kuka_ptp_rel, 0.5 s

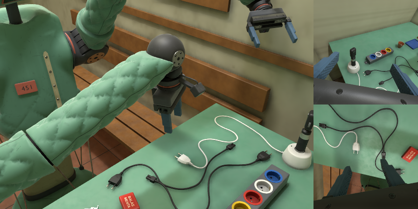R joints 91 10 -72 102 -87 99 66, 637 202 215, 1 15 -99, 45 -88 -13, 62. L joints 140 -2 112 110 98 98 -133, 660 615 351, 77 -46 -44, -55 -83 -10, 110. Torso joints 503. Camera 1105 -237 692, -65 53 -55, 63 78 0

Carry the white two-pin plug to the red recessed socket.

R: PTP_REL {A1 -0.66, A2 -7.78, A3 -8.25, A4 -13.12, A5 8.43, A6 0.44, A7 7.72}
L: PTP_REL {A1 0.10, A2 -0.16, A3 -0.05, A4 0.09, A5 -0.03, A6 0.00, A7 0.06}
